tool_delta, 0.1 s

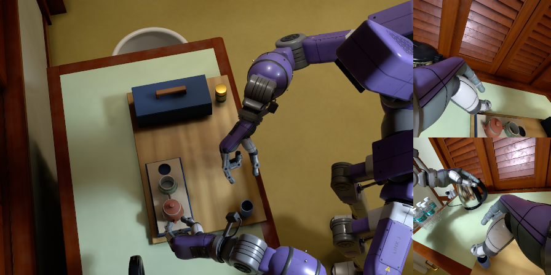R 69 1462 700, 25 63 -73, -94 -2 -35, 31, tips 15 15 125, 15 79 125, 6 44 74, -10 40 66. L -95 1426 554, -33 58 75, 91 0 41, 10, tips 15 -29 125, 15 -64 125, 6 -43 74, -10 -40 66. Base. Camera 2438, -1 87 48, 100 2 0

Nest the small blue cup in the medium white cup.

R460500540508502496500t500500500i500500500m500500500r500500500 L500500500500500500499t501499500i500500500m500500500r500500500
